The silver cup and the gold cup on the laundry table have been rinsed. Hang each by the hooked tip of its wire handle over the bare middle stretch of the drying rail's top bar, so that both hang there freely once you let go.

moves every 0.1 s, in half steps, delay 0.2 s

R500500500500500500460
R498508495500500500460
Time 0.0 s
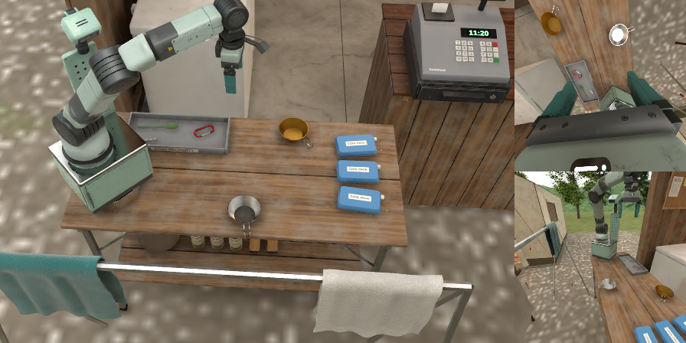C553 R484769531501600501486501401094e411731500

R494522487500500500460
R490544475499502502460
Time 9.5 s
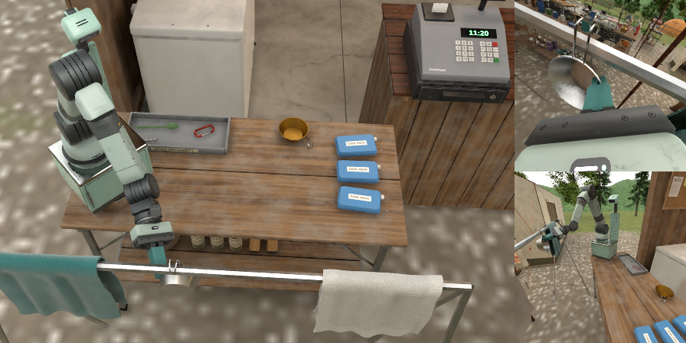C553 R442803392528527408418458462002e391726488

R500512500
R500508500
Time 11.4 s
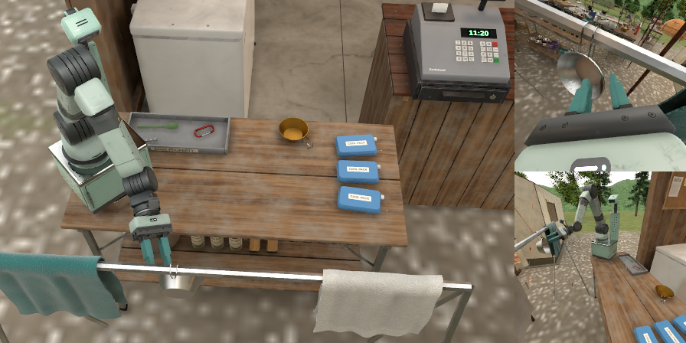C553 R440803404529527408418458462034e388722495

R532520610511492504500
R539526608514488507500
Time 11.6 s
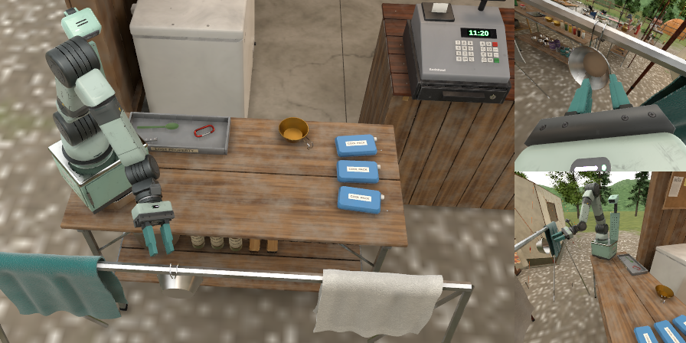C553 R442804415530528409418458461034e388721500

R543528609518484509500
R545532606523482508500
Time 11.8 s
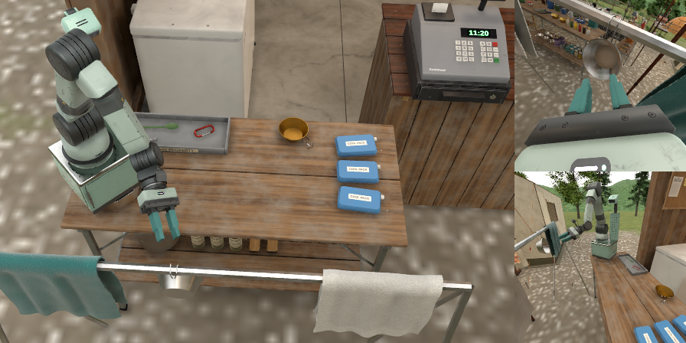C553 R445806427532532411420458456034e387719505

R546534608525482507500
R545536606525488507500
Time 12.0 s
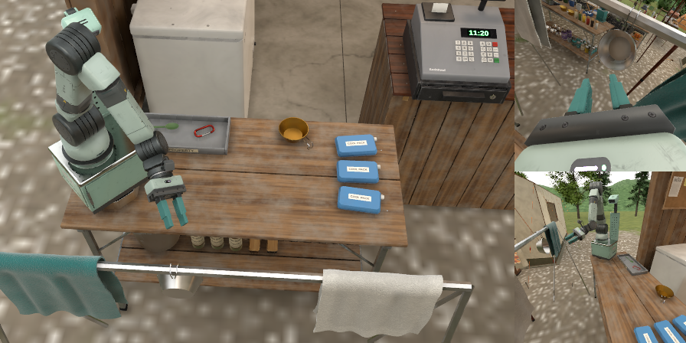C553 R450809438536539415425459449034e386718508

R545534606525492507500
R546534602528498506500
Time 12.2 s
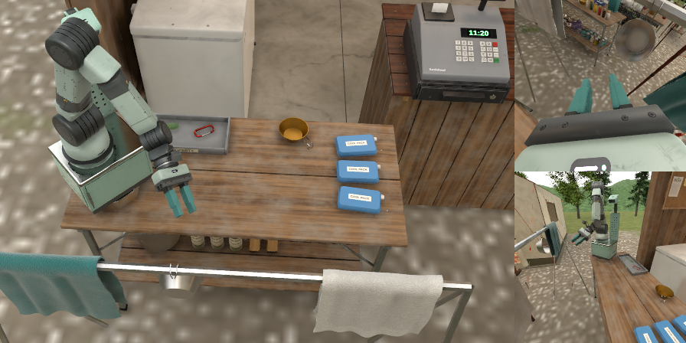C553 R454813449540547422429462441034e386718511

R545536604528500504500
R546538602528500504500
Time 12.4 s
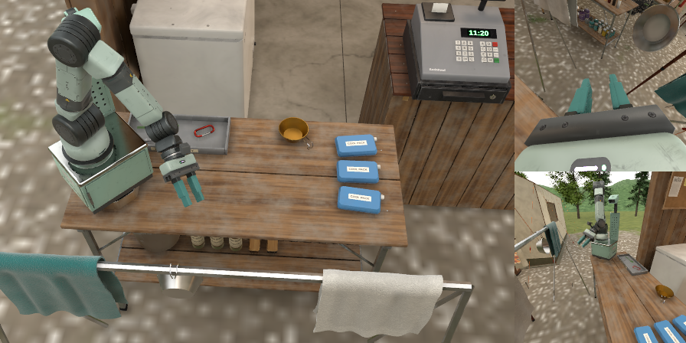C553 R459816460540555427431466436034e388718513

R545540604530500505500
R547540604532500505500
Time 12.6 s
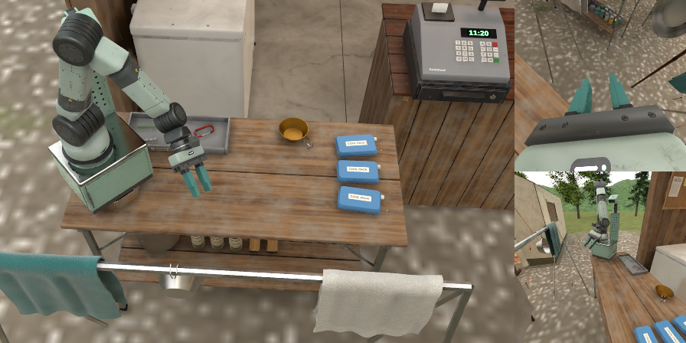C553 R464820471539563433431472433034e391719514

R546540602532502505500
R546540602532504505500
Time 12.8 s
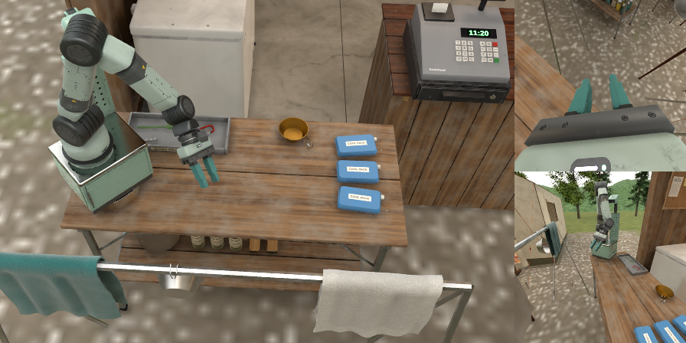C553 R468824482538571440431478431034e395720514

R547542604533504503500
R545540599533506503500
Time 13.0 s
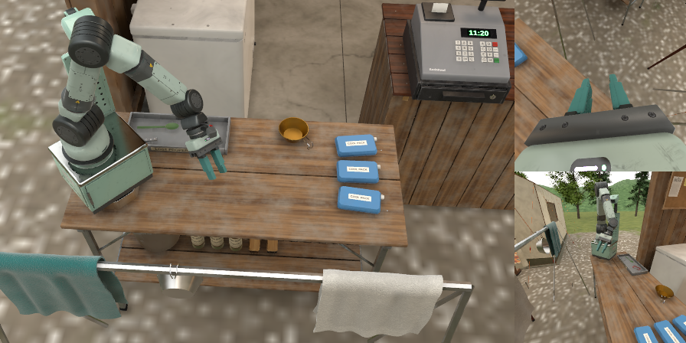C553 R473828493536578449431485429034e400722514

R545542599533508503500
R547542600533508503500
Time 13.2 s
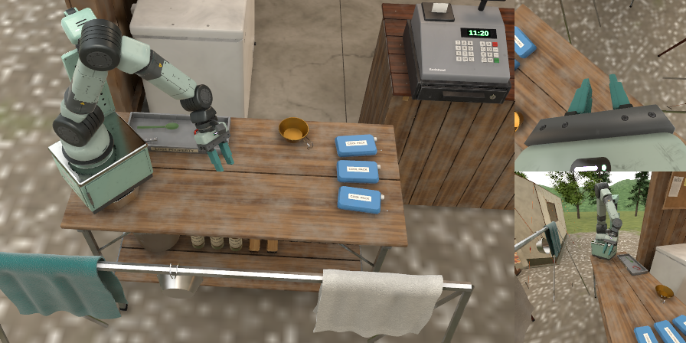C553 R478833504534584457430492429034e406725513

R547542600532506501500
R549544599532508501500
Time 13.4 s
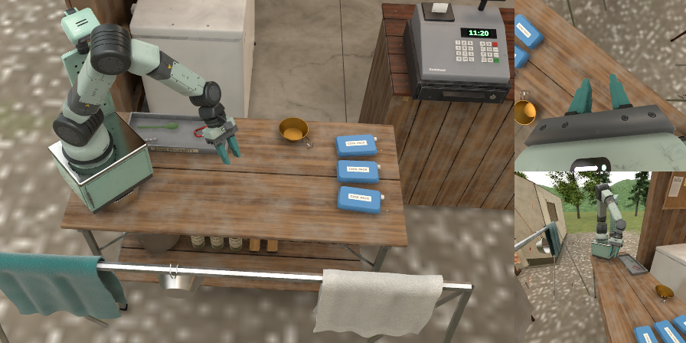C553 R483837515532589467428500431034e412729512

R550546601532508501500
R549546599532510501500
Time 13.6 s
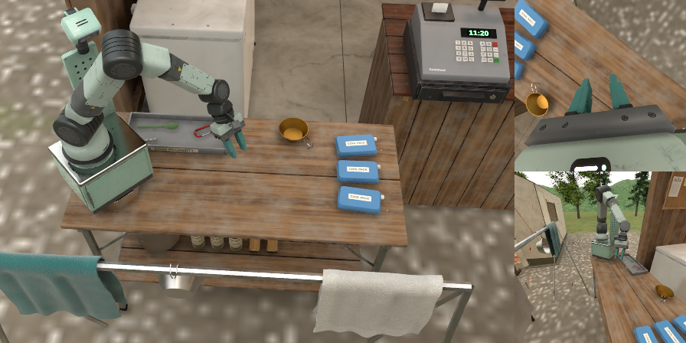C553 R488842525530592476426507433034e418733512

R548546596528510499500
R551548595529510498500
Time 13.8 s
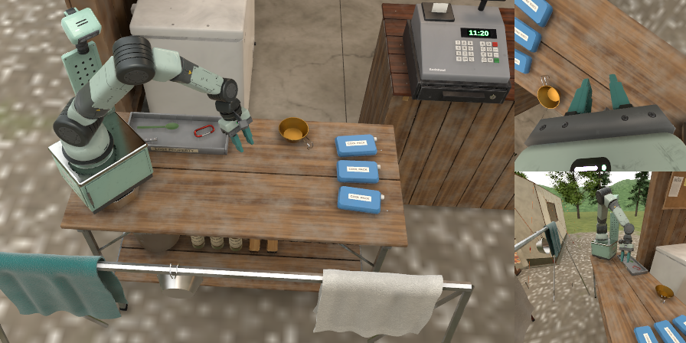C553 R493847536529595486424514437034e425739513

R550550597527510497500
R550550591525508496500
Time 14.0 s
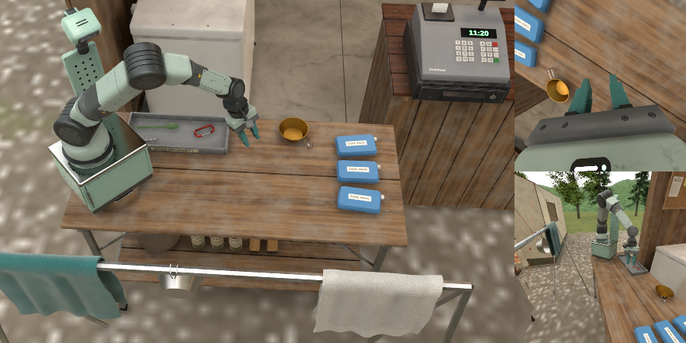C553 R497850543528596492422518440034e428742513

R550554591525506494500
R551558587524504494500
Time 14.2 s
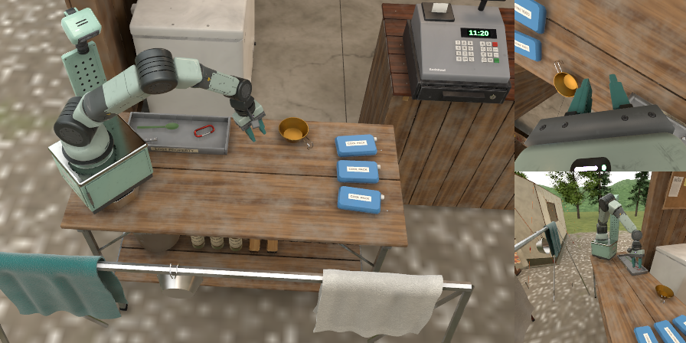C553 R504857556529596502419526447034e437751517

R551560582517502495500
R549566575512502496500
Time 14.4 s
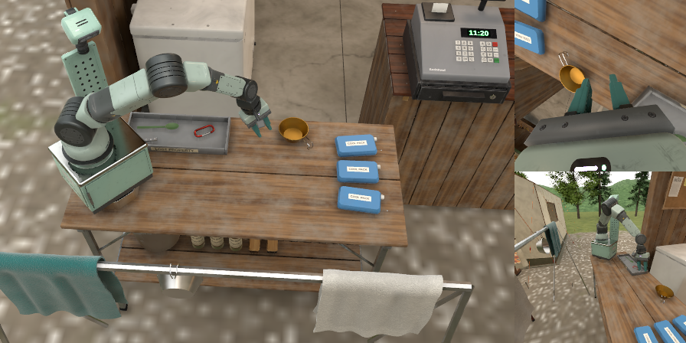C553 R509863566531594511419532451034e442759520

R544568565510500497500
R536564547505500498500
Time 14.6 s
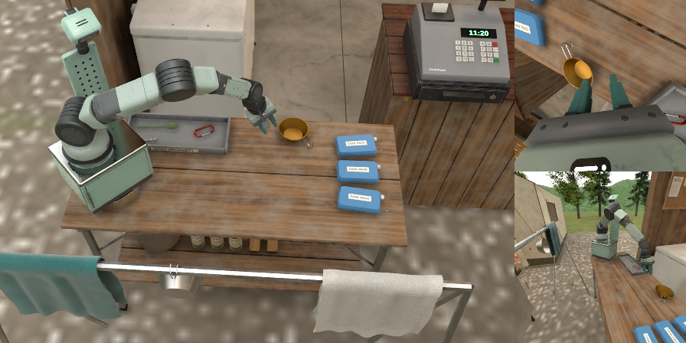C553 R514869575532594515419535454034e447767525

R526548529
R516534514
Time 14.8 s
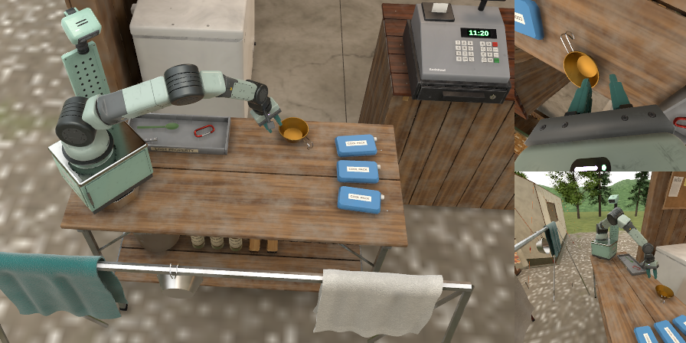C553 R518875580532593518419537455034e449772527

R509520505501500498500
hold
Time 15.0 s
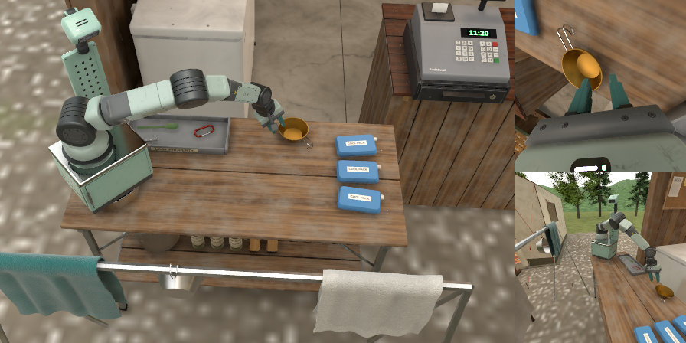C553 R520881583533593518419537455034e451778530

R502502501
R500500500
